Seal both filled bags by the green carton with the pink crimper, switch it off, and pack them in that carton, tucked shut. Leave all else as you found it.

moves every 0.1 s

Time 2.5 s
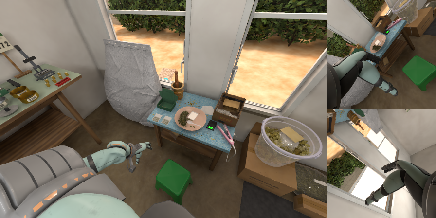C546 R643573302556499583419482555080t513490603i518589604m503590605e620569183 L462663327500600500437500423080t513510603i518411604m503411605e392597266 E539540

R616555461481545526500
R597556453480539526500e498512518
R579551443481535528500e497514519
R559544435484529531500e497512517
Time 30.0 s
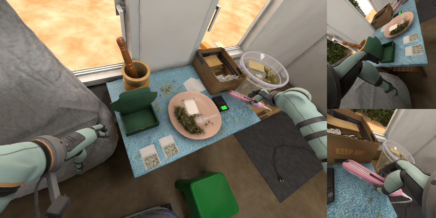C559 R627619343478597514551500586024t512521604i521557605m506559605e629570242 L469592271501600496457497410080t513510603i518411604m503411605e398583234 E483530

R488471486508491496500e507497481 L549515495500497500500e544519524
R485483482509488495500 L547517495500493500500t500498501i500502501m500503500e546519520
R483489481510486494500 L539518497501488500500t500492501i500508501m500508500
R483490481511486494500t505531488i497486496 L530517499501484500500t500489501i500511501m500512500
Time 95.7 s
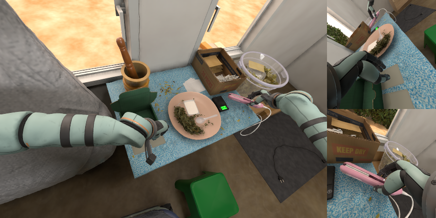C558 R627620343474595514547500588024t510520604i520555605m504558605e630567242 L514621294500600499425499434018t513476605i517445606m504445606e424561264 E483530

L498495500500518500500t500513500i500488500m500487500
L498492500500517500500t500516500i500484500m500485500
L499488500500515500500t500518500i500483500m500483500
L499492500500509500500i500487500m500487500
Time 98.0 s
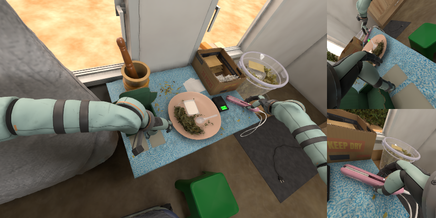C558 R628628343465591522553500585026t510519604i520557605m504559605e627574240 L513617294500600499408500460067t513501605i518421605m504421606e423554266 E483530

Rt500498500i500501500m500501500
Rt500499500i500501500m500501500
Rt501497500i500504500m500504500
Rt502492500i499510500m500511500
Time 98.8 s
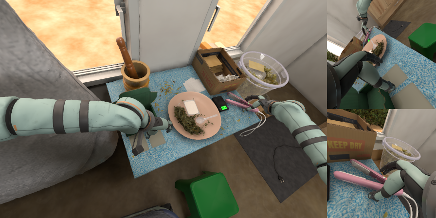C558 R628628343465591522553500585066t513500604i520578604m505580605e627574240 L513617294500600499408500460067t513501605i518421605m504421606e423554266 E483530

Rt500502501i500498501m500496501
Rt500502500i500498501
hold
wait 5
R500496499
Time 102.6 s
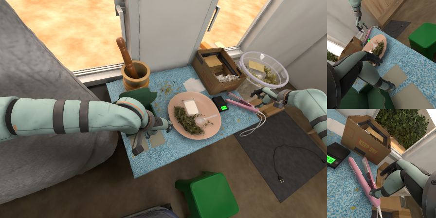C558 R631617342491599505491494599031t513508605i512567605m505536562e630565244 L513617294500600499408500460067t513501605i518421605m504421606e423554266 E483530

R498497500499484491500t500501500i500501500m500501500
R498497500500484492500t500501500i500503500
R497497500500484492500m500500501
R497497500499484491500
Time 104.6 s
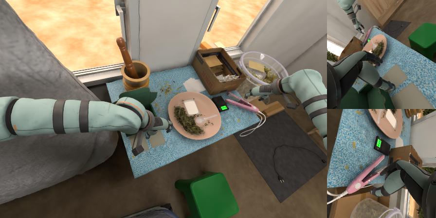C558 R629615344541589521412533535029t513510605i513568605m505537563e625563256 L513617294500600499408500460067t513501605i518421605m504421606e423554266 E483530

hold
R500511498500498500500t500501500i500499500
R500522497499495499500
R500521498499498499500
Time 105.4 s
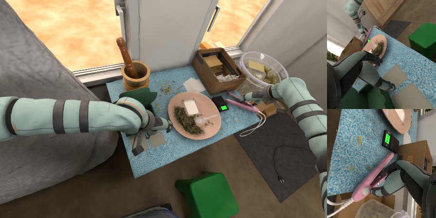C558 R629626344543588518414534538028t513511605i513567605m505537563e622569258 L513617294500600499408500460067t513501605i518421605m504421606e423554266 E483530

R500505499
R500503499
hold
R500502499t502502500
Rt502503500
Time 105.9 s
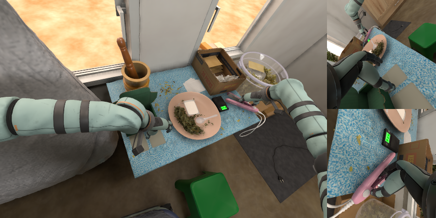C558 R629627344544588518414534539029t511509604i513566605m505537562e622570258 L513617294500600499408500460067t513501605i518421605m504421606e423555266 E483530

R501502498499500500500t502504500i500499501
R502502498499500499500t502505500i501496500
R502502497499499497500t502513499i501489499m500500498
R503503497498498496500t502520497i502482496m500500497
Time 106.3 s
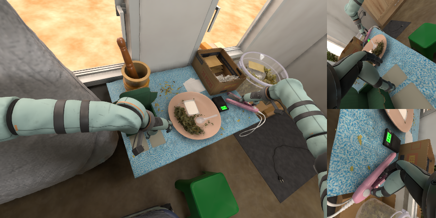C558 R630627344546587518415537538026t511511604i513562605m505537561e622570258 L513617294500600499408500460067t513501605i518421605m504421606e424554266 E483530

R503502497498498496500
R503502497498498496500t503513499i501491499m500500497
R501502498498498497500t505513498i501493499
Rt505514498i501493499m500500497
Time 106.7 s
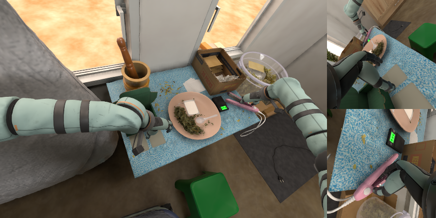C558 R631627343550585516416543534017t509516604i514554604m505537558e622569259 L513617294500600499408500460067t513501605i518421605m504421606e424554266 E483530

Rt504511499i500496500
Rt504509499i499500500m500500497
Rt504507499i499502500
Rt504506500
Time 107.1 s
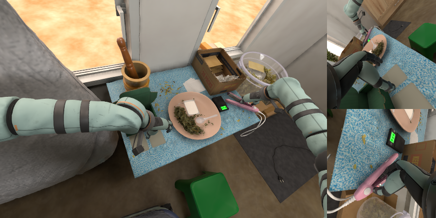C558 R631627343550585516417543534016t509516604i514555604m505537555e622569259 L513617294500600499408500460067t513501605i518421605m504421606e424554267 E483530

R500501499502499504500t504504500i499504501m500500501
R499500499503499508500t504501500i499506501m500500505
R499500500503500508500t504496500i499512501m500500507
R499501500503501505500t505496501i499512501m500498504
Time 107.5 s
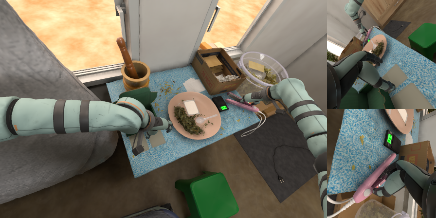C558 R630627344543588519413535535022t508513604i513561605m505536560e622569259 L513617294500600499408500460067t513501605i518421605m504421606e423554266 E483530

R499501499502501504500t506497501i500510501m500500503
R500501499501502504500t507500501i500507500m500501502
R500501500501507503500i500506500
R500502501501511502500t508502500
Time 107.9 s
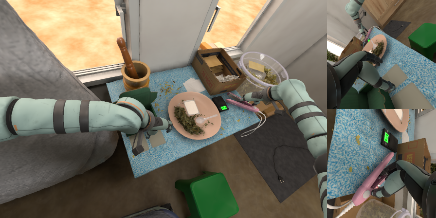C558 R630627344541589518415531542031t509509604i513568605m505537562e622570258 L513617294500600499408500460067t513501605i518421605m504421606e423554266 E483530

R501502500501508501500t508503500
R501502499500504501500t506504500i500501500
Rt504511499i501491499m500500498
Rt504518498i501483498m500500497
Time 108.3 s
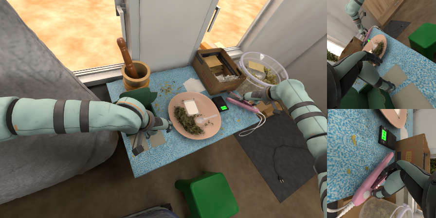C558 R630627345542589516417531547029t509509604i513564605m505537561e622570258 L513617294500600499408500460067t513501605i518421605m504421606e423554266 E483530

R500501498500499501500t505522497i502481497
R499498497500493501500t505519498i501489498m500500497
R499493496500489501500t505514499i500494499
R499483497501492503500t505508499i500497499m500500497
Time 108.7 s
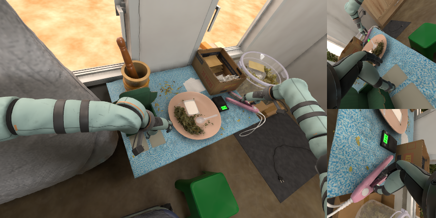C559 R629625344539590520413530538009t511523603i514553604m505537558e622569257 L513617294500600499408500460067t513501605i518421605m504421606e423554266 E483530

R498476499503498506500t503502500i499502501
R496481501504504509500t501492502i499511502m500500505
R495490503505508512500
R495496504505510514500
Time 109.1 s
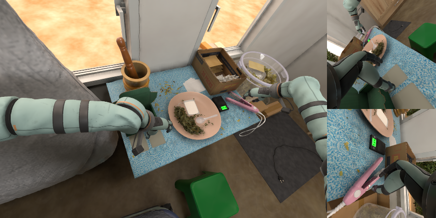C558 R627619345527594523412514546019t513517605i513562605m505537562e624568256 L513617294500600499408500460067t513501605i518421605m504421606e423554266 E483530

R495497504505510515500t500497500
R495497504505510514500
R495497503505511514500
R495496503505511514500
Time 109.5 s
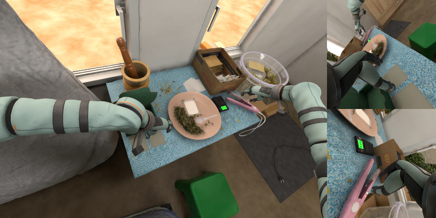C558 R625619348510596527421491560022t513516605i513563606m505537562e623572254 L513617294500600499408500460067t513501605i518421605m504421606e423554266 E483530

R495497503505510514500
R495498504505510513500
R495497504506510513500
R494497503506510514500
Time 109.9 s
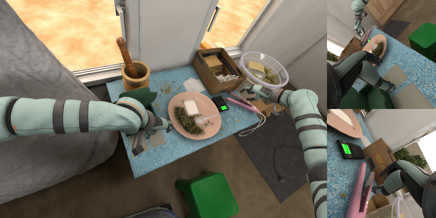C558 R622618350494594535435470570022t513515605i513563606m505537562e621578251 L513617294500600499408500460067t513501605i518421605m504421606e423554266 E483530

R495497503505510513500
R497498502503506508500
hold
hold
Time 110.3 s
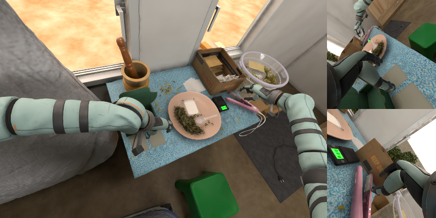C558 R621618351488591539444462573022t513515605i513563606m505537562e620581249 L513617294500600499408500460067t513501605i518421605m504421606e423554266 E483530

hold
R498506498501502500500
R498515498501504500500
R499515499501502500500
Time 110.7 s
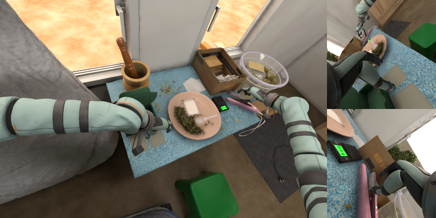C558 R621623351489591540446461575022t513515605i513563606m505537562e618583249 L513617294500600499408500460067t513501605i518421605m504421606e423554266 E483530

R500512499
R500511500501498500500
R500510500500496500500i500499500
R500505500500493501500
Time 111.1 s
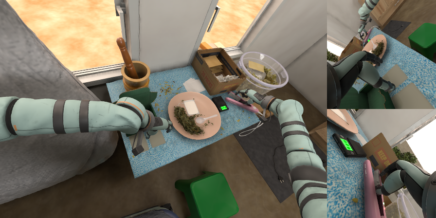C558 R621627352486590540443459571022t513516604i512565605m505537563e615585252 L513617294500600499408500460067t513501605i518421605m504421606e423554267 E483530

R501504499500492500500
R500504500499495499500
R499504500499498499500i501496499
hold
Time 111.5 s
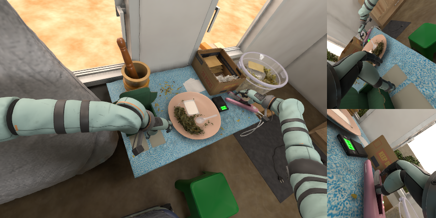C558 R622627352484590540439459568021t514517604i512566605m505537563e614584257 L513617295500600499408500460067t513501605i518421605m504421606e424555267 E483530

Ri501495500
R499503499t499502500
Rt500507499i502491499m500500498
Rt500508499i502489499
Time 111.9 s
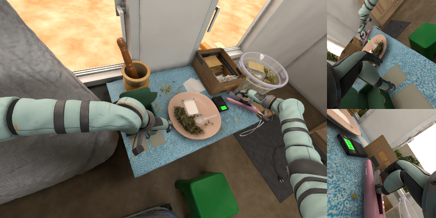C558 R621627352483590540439459567018t514521604i512565605m505537562e614584256 L513617294500600499408500460067t513501605i518421605m504421606e423555267 E483530

R500503499497498498500t500504499i502492499
R501503498496497497500t499494500i501498500m500500501
R501503497496497496500t499489501i501502500
R501503497496497496500i501500500
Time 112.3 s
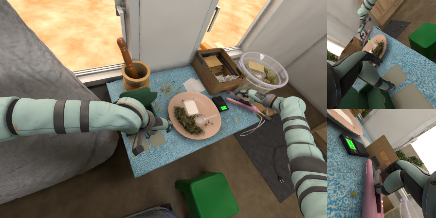C558 R622627352485592536435463567023t514517604i512569605m505537562e615582258 L513617294500600499408500460067t513501605i518421605m504421606e423555267 E483530

R501503498496497496500t498487501i501502501
R501503498496498497500t498488500i502500501
R501503498t498488500
Rt497488499
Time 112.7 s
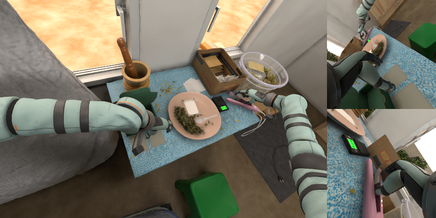C558 R623627351486593533433466566027t514514605i512572605m505537562e615580260 L513617294500600499408500460067t513501605i518421605m504421606e424554267 E483530

Rt497487499i502497500
R500503497499500498500
Rt498494500i501498500
Rt499504500i501494500m500500499
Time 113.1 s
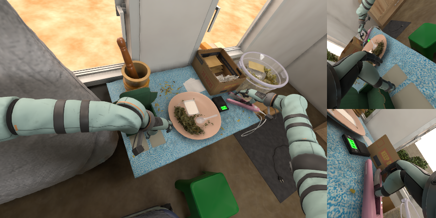C558 R623627351487593533433467566031t513511604i512572605m505537562e615581259 L513617294500600499408500460067t513501605i518421605m504421606e424554266 E483530

Rt500511499i501488499m500500497
Rt500513499i501484499
Rt500509499m500500497
Rt499490501i501497500m500500503
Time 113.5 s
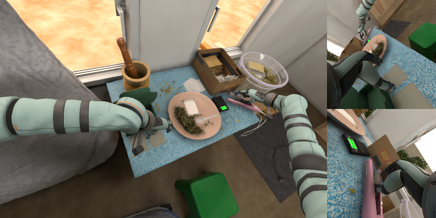C558 R623627351487593534433467566018t514523603i511570605m505537559e615581259 L513617294500600499408500460067t513501605i518421605m504421606e424554266 E483530

hold
hold
Rt499493500i502497501m500500501
Rt499493500
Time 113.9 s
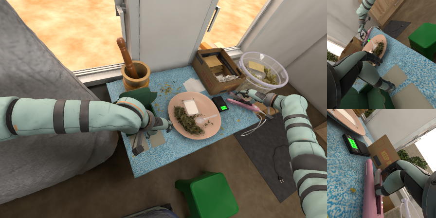C558 R623627351487593533433467566028t513514604i512572605m505537562e615581259 L513617294500600499408500460067t513501605i518421605m504421606e423554266 E483530

R499501498499502499500i502495501
R498498498499507500500t499493500i503494501
R497491497499507499500t499504500i501494500
R498481497498502496500t499505500i500491500
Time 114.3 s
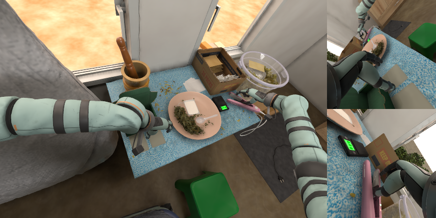C559 R622625350490594533437468571027t513512605i513566606m505537562e617582254 L513617294500600499408500460067t513501605i518421605m504421606e423554266 E483530

R500478497497496493500t500505500i499495500
R502485496495492490500t500504500i499495500
R504492496493490488500t500504500i500496500
R504495496493489487500t500504500
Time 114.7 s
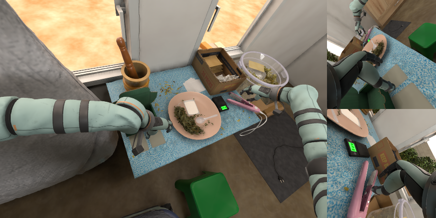C558 R624620349502597525425485564018t512517605i513560606m505537562e620575255 L513617294500600499408500460067t513501605i518421605m504421606e423554266 E483530

R503495496493489487500t501509499i501489498m500500499
R503495496492489487500t500502500i500499500m500499500
R504496496492489487500i500502500m500500501
R503496496493489487500m500500501
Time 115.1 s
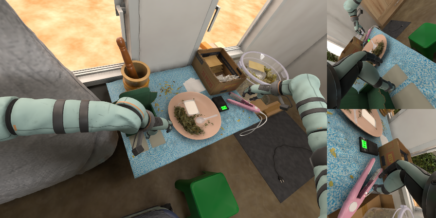C558 R626619348518597515414508551014t513521604i513558605m505536563e620569261 L513617294500600499408500460067t513501605i518421605m504421606e423554266 E483530

R503496495493489487500
R503496495493489486500
R503496495493489486500
R503496495492489487500
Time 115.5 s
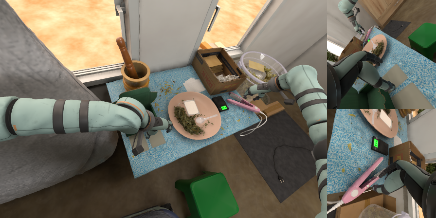C558 R628618346536593509411531533015t513520605i513559605m505537563e619565265 L513617294500600499408500460067t513501605i518421605m504421606e423554266 E483530

R502496496494491490500
R501497498497496495500
R500498498
hold
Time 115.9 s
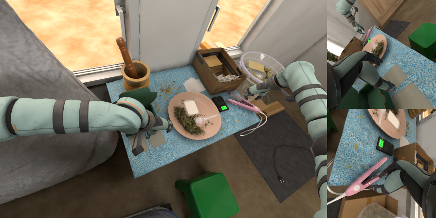C558 R629617345542591507412539526015t513520605i513559605m505537563e618563267 L513617294500600499408500460067t513501605i518421605m504421606e423554266 E483530

hold
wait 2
R498498498
hold
hold
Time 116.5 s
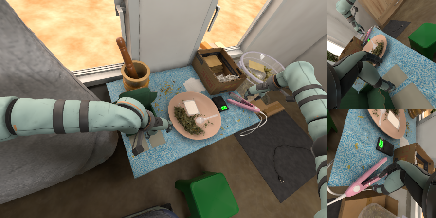C558 R629618345542591507412538527015t513520605i513559605m505537563e618564267 L513617294500600499408500460067t513501605i518421605m504421606e423554266 E483530

R500507499501501500500t500499500
R500515498501502501500
R500516498500502501500
R499513499500502500500
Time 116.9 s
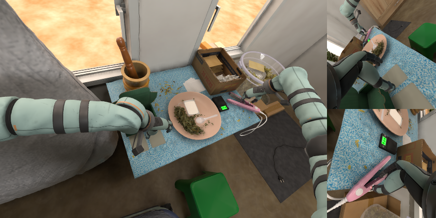C558 R629624345541591506412537529016t513519605i513559605m505537563e617566267 L513617294500600499408500460067t513501605i518421605m504421606e423554266 E483530

R499512499500503499500
R500511499500505499500t500501500
R500507499500508499500
R501506500500509500500
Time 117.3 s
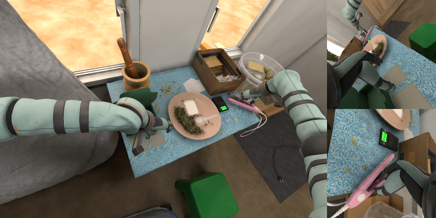C558 R630627346543590503416539537020t508515604i513559605m505537563e616568269 L513617294500600499408500460067t513501605i518421605m504421606e424555267 E483530

R501505500500506500500t506505500
Rt507507500
R501503498500501501500t506508499i500497499m500500499
Rt506512499i500493499m500500498
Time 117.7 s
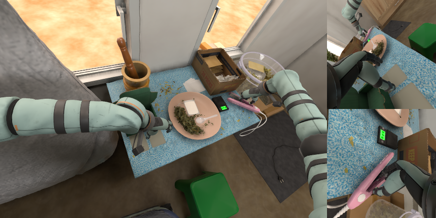C558 R630627346544590501417540540020t507514604i513558605m505537562e616568269 L513617294500600499408500460067t513501605i518421605m504421606e424555267 E483530

Rt506517497i501489497m500500497
Rt506520496i501487496m500500497
Rm500500497
Rt506514498i500498500m500500497
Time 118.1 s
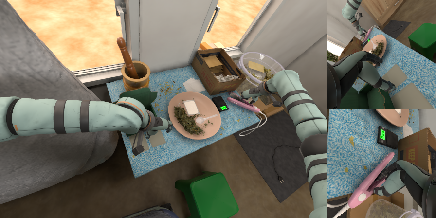C558 R630627346544590501418540540014t507516604i514550603m505537558e616568269 L513617294500600499408500460067t513501605i518421605m504421606e424555267 E483530

Rt506510499i499502501
Ri500502501m500500497
hold
R501503499500504503500t506508500i499502501
